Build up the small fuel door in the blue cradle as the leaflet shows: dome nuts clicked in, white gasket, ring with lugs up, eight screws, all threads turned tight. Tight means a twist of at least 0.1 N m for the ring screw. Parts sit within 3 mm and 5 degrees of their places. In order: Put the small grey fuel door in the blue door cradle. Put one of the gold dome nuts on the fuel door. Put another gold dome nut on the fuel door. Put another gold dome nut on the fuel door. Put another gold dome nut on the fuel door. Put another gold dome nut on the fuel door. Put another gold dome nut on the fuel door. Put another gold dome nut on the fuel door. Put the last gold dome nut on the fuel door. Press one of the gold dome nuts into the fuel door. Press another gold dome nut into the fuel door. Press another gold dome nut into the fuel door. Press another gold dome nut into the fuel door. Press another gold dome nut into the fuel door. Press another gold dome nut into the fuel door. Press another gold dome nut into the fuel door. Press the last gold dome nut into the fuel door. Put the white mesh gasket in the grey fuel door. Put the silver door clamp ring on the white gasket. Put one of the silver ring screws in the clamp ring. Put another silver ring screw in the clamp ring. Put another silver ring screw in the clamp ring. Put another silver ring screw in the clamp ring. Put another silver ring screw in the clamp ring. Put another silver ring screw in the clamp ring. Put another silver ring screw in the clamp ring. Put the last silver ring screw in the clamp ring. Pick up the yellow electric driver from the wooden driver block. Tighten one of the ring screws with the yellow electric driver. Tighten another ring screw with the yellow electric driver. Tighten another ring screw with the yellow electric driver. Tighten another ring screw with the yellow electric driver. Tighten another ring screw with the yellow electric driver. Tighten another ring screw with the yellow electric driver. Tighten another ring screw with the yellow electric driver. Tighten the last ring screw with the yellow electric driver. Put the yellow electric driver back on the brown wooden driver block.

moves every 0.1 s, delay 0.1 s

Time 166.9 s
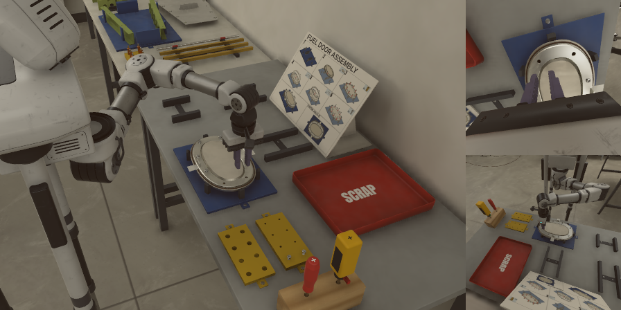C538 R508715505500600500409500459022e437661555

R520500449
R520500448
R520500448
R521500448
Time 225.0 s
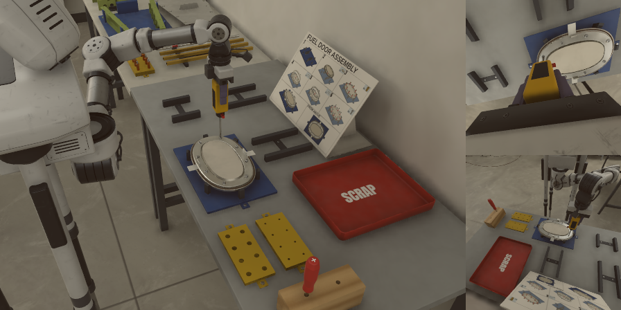C538 R488685555500600500538500408042e401647555

hold
hold
R500505500
hold
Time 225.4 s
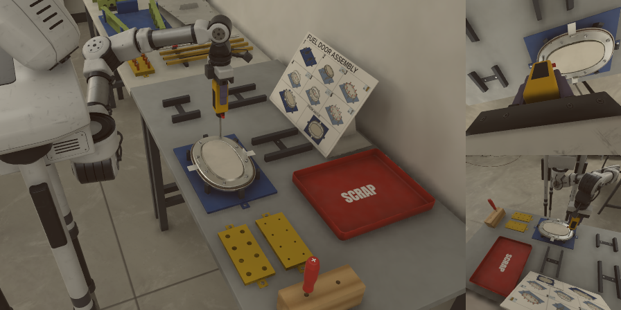C538 R488685555499600500538500407042e401647555

hold
R500504501
hold
R500500500500500500500
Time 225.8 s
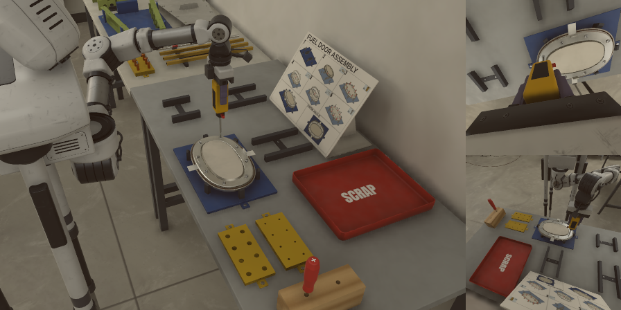C538 R488685555499600500539500408042e401647555

hold
hold
hold
hold
R501499500500499500500
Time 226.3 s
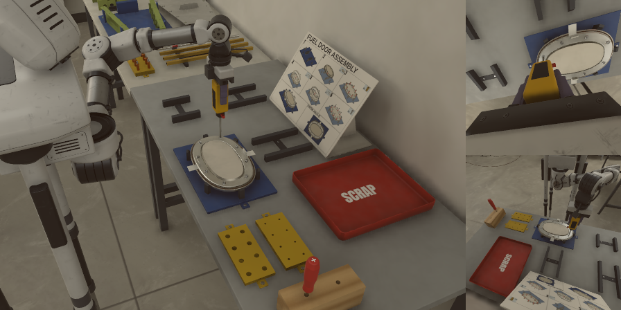C538 R488685555499600500540500408042e401647554

R501499500500495500500
R500496500
R500494500
R500492500
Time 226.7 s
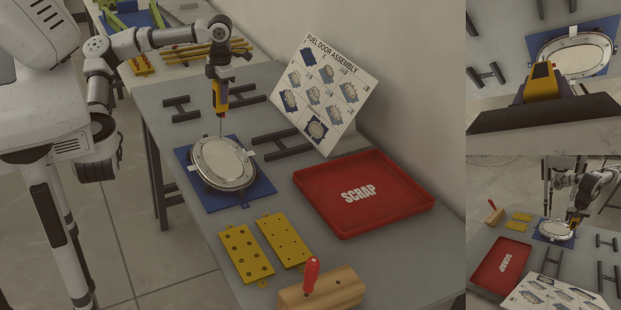C538 R488684555499600500544500410042e401646554

R501492499
R507494493
R514498486
R523500479500501501500
